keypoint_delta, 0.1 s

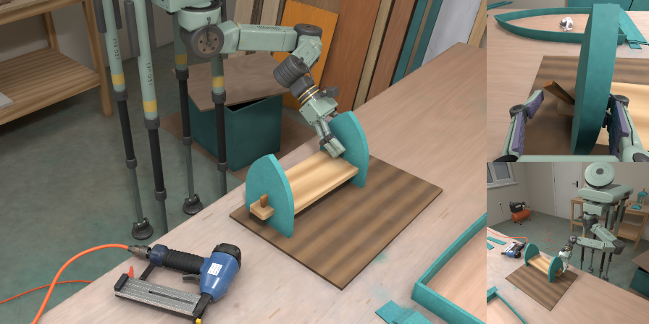R 273 783 1148, 61 58 -54, -66 0 -75, 83. Base. Camera 884, 0 59 80, 100 0 0

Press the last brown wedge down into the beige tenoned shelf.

R500499501494500494504500506 B500500500
